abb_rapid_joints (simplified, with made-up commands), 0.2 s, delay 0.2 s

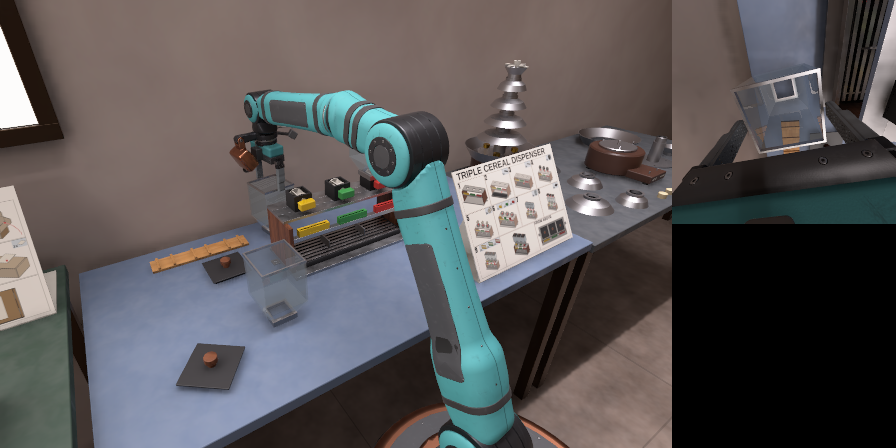R joints 9 22 75 0 82 -94, 872 -135 177, 0 0 -100, -100 10 0, 110. Base. Camera -47 526 668, 60 -62 -50, -72 -69 -1
MoveAbsJ [9.5,22.4,75.1,-0.1,82.2,-93.8], v10, fine, tool0;
g_MoveTo 110.0;
Set_base [0.0,0.0,0.0];

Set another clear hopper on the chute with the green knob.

MoveAbsJ [9.4,22.6,77.0,-0.1,80.1,-93.8], v40, fine, tool0;
Set_base [-0.1,-0.1,0.0];
